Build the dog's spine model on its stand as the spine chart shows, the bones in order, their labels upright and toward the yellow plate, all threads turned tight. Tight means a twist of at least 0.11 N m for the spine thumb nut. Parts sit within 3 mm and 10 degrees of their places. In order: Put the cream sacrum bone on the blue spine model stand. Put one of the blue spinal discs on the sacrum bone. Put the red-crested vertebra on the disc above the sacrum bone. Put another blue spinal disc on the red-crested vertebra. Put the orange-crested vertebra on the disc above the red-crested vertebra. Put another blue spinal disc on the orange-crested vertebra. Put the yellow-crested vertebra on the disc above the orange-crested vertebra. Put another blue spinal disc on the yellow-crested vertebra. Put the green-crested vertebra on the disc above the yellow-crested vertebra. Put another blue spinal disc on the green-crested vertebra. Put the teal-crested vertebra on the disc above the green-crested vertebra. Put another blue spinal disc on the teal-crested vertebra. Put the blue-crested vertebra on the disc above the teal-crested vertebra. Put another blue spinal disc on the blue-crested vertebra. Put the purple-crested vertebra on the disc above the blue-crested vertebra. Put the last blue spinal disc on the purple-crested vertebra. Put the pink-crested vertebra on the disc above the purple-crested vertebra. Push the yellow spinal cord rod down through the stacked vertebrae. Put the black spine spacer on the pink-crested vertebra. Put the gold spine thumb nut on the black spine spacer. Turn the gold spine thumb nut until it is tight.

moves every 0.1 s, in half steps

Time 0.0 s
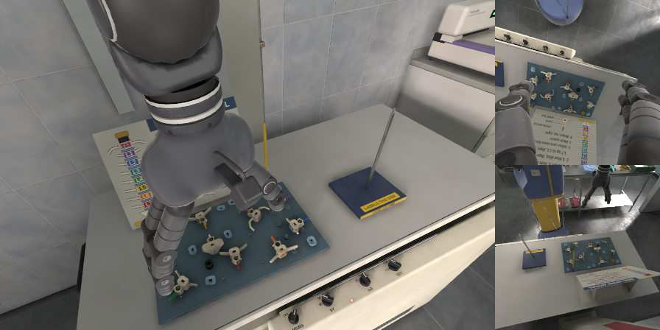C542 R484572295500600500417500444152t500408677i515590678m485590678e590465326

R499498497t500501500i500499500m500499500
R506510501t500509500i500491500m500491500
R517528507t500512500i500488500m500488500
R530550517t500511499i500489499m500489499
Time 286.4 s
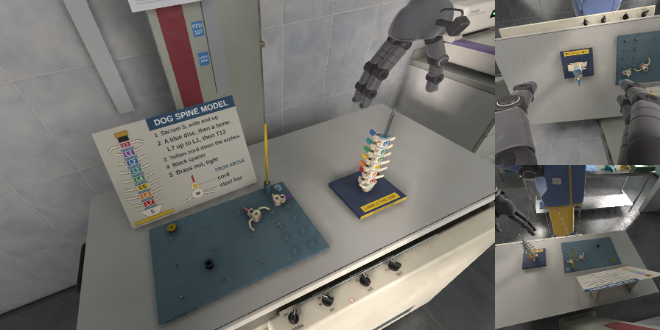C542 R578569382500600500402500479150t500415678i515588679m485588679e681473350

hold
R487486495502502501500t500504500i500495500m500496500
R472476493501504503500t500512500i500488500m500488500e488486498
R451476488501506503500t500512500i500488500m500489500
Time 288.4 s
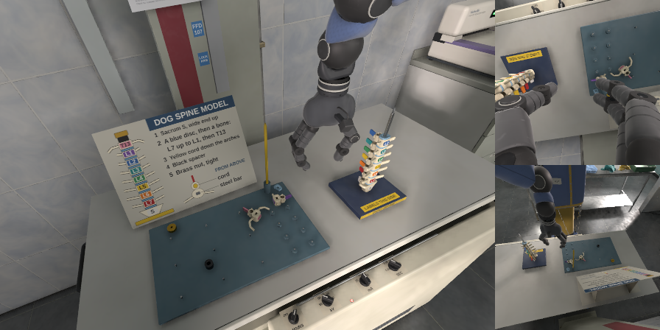C542 R534606368498600501401498486065t500453677i515541678m485540678e637479373

R468566491501502503500t500499500i500505500m500505500e461538528
R467566493t500498500e459540527
R466564495
R464564498
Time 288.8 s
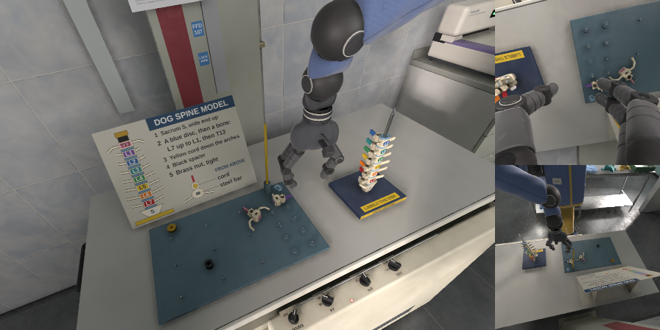C542 R527621367497600501401497487068t500454676i515545678m485544678e627486378

R462564502502502501500
R458558506502504504500
R456552509e458538517
R462536515502502504500
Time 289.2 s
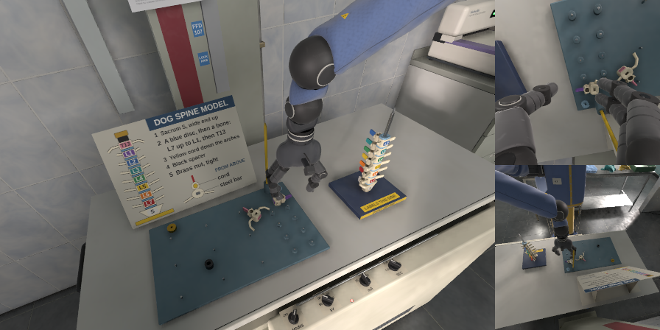C542 R518634369496600502401496488069t500453676i515546678m485545678e616495383

R469522519
R477510519502502501500
R483506513
R490500506
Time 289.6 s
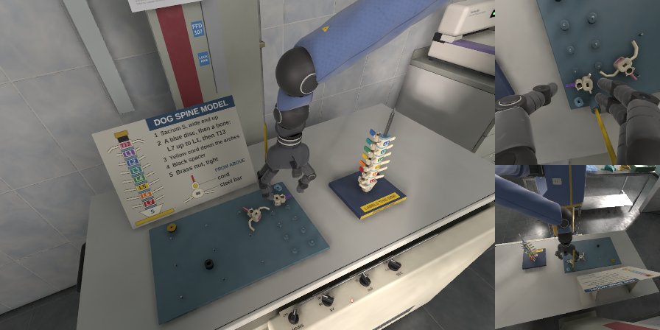C542 R513638373496600503401496489069t500453676i515546678m485545678e611498384

hold
hold
R499500502
R499504506
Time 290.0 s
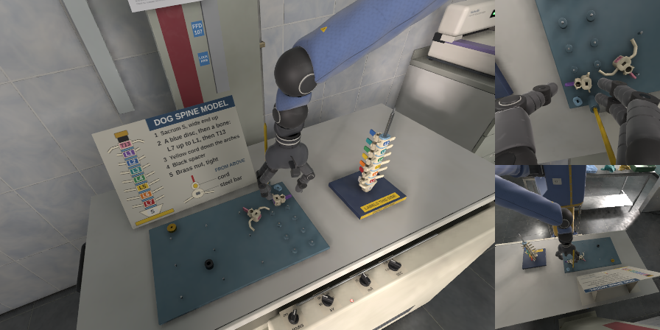C542 R513638374495600503401496489069t500453676i515546678m485545678e611499384

R499514506
R499522502
R498528499e493520508
R499528497502502501500e493518508
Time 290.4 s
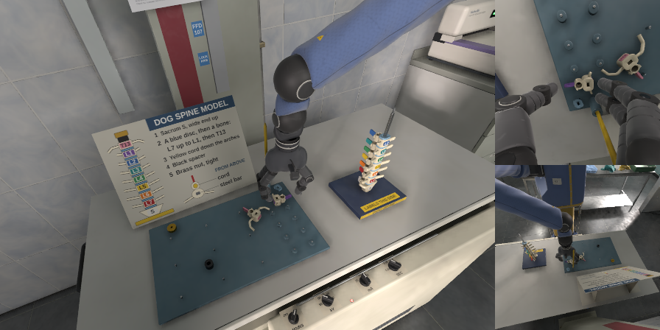C542 R512643375495600503401496489069t500453676i515546678m485545678e609502385

R499520497
R500512496
R499504497
R499500497
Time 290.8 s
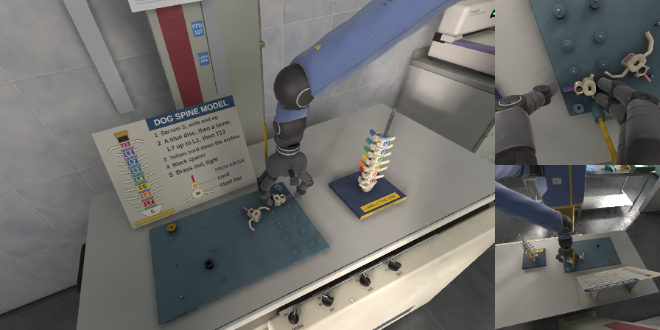C542 R512646375495600503401495490069t500453676i515546678m485545678e609504386

hold
hold
R499498497500498500500t500508500i500492500m500492500
R499498497500496500500t500512500i500488500m500488500
Rt500512500i500488500m500488500
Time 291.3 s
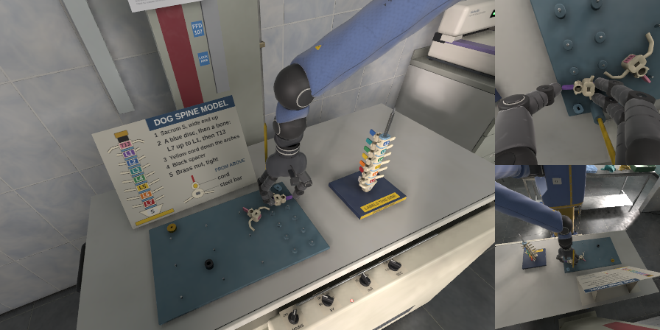C542 R512646375495600503401495488054t500461677i515538678m485537678e609504386

Rt500502500i500499500m500499500
Rt500503499i500498500m500499500
Rt500507498i500496499m500496499
Ri500495499
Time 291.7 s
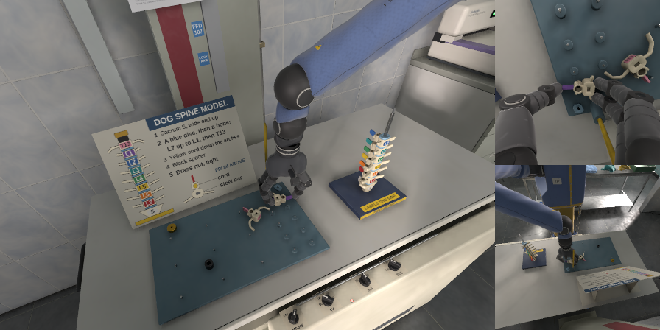C542 R512646375495600503401495488054t500462676i515538678m485538678e609504386

R499496497t500508499i500493499m500493499
R499492497
R499488497i500493499
R499482497
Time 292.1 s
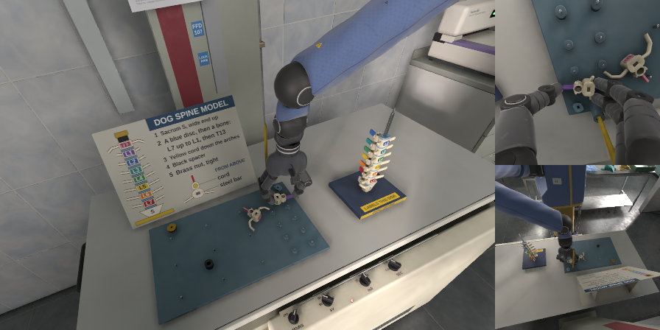C542 R512645375495600503401495489053t500462677i515538678m485537678e609503386

R499474497t500508498
R498468499
R498464499
R498466496e507480492
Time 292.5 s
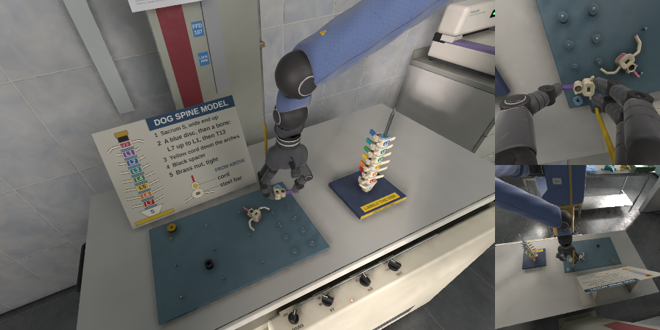C542 R512639375495600503401495489053t500462676i515538678m485537678e611500385

R499472497
R499484497
hold
hold
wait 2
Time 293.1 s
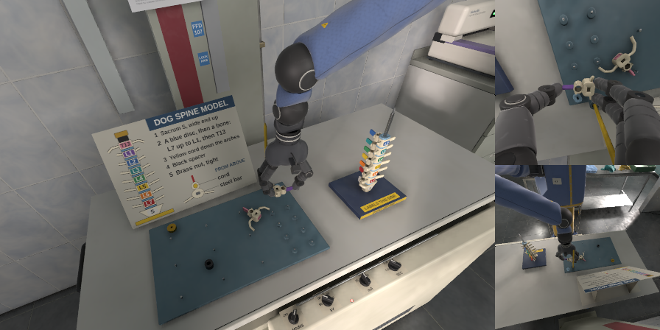C542 R512636375495600503401495489053t500462676i515538678m485537678e611497384

R513492482
R528484470500498500500
R538470469500492500500
R543456474500482500500e547470486
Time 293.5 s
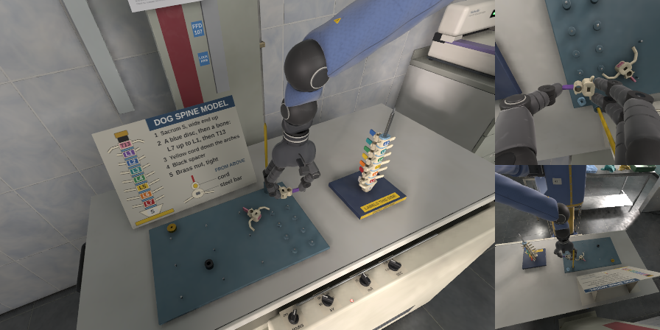C542 R518633371495600503401495486053t500462676i515538678m485537678e617495383

R548438481499466497500e554456478
R553424489499454497500e567450471
R553414496499446497500
R553412500499444497500
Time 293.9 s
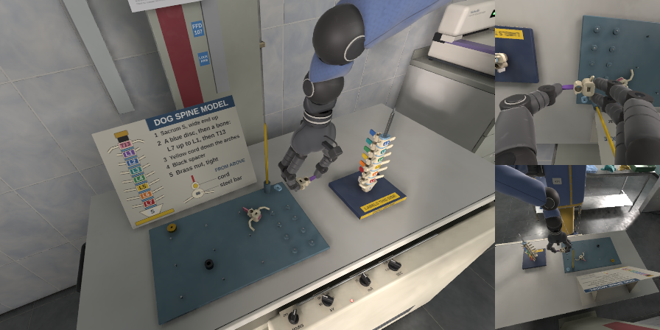C542 R529619368495600502410496457053t500462676i515538678m485537678e631485377

R552410506498442496500e573454461
R551410511498442496500e568454458
R550410513499442497500e569458456
R550410513499440497500e566464457
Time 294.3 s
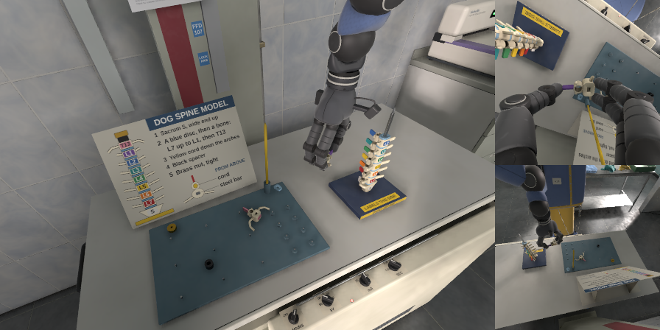C542 R540600371495600500436497423053t500462676i515538678m485537678e647475367

R553412516499440497500e561468457
R553414521499440497500e559468458
R554414522498440499500e555470456
R556418523498438499500e553474456
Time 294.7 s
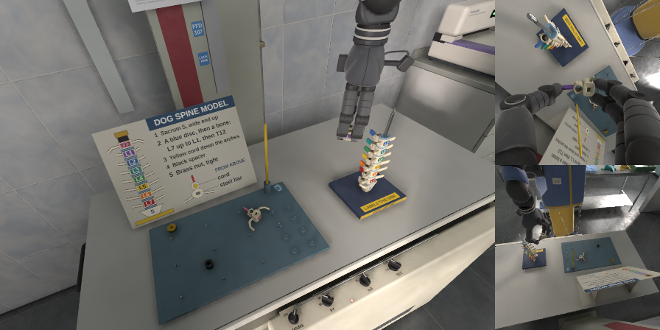C542 R552582375496600498475497403053t500462676i515538678m485537678e660468358

R563424527498436499500e550478457
R566430530498438499500e549482459
R564448529498446499500e542490466
R559466526500454500500e535498474
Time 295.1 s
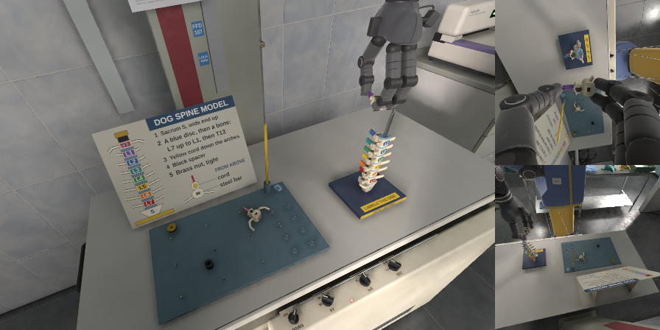C542 R566569381497600495519496402053t500462676i515538678m485537678e671464348

R549488519501466498500
R539502513501476498500
R524510507499486497500
R512512502
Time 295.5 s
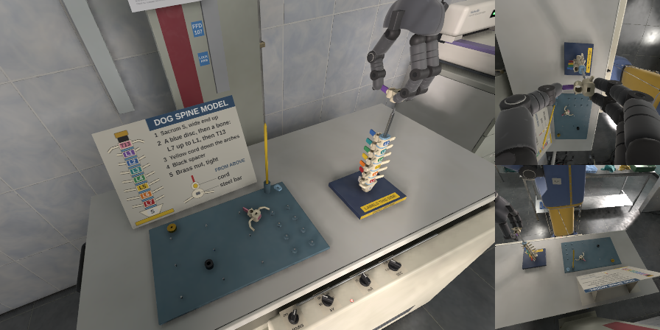C542 R575569384498600494538495408053t500462676i515538678m485537678e677465346

R504506498501498498500
hold
hold
R499498497
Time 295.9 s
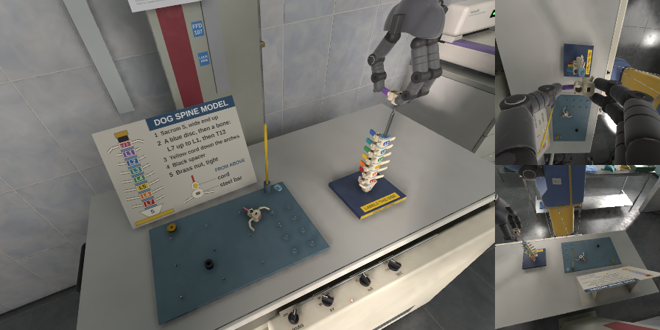C542 R575570385499600494539495408053t500462676i515538678m485537678e677466346

hold
hold
R498504499500502500500
R497510498500504500500
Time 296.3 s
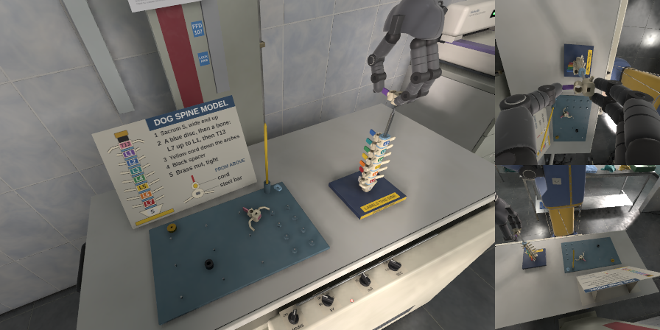C542 R575571385499600494538495408053t500462676i515538678m485537678e677466347

R499514497500504500500
R499514497
R499514497
R499512495
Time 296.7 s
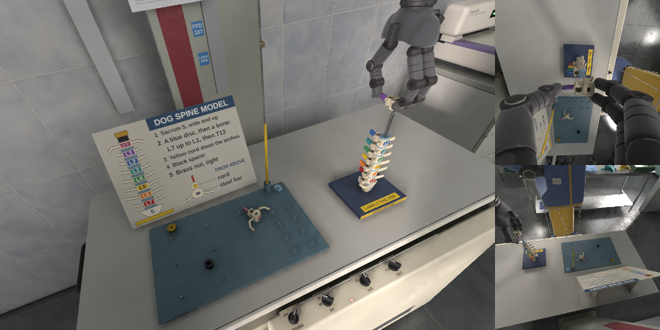C542 R575574385499600494537495407053t500462676i515538678m485537678e677468348

R499506495
hold
hold
R499512497e504506505
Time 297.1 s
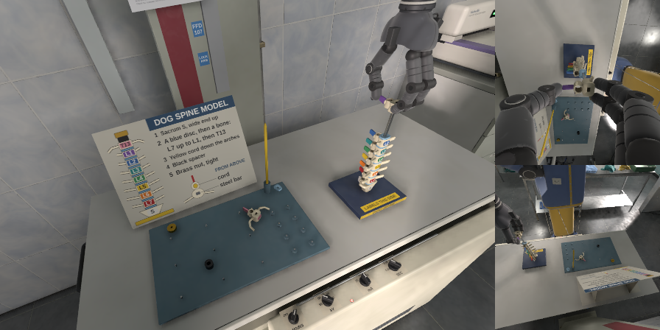C542 R575575385499600494537495407053t500462676i515538678m485537678e677469349

R499530497t500506499i500494499m500495499e503514511
R499550497t500505499i500495499m500496499e507536525
R499562497e514562540
R501558498t500505499i500496499m500497499e513558537
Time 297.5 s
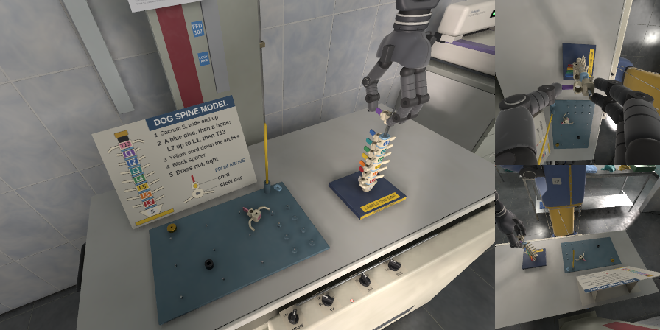C542 R575585385499600494537495407053t500461676i515538678m485537678e678475354

R499544497e509538524
R499528495t500504499e505522512
R499516495e503514506
Re505508503
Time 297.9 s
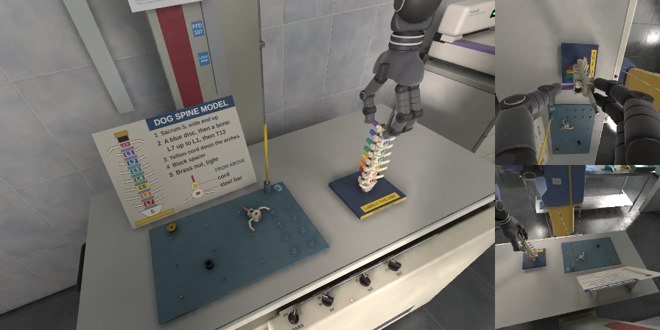C542 R575593385499600494537495407053t500461676i515538678m485536678e678480357

Rt500504500m500498500
R499498497i500497500
hold
Rt500503500i500498500m500499500
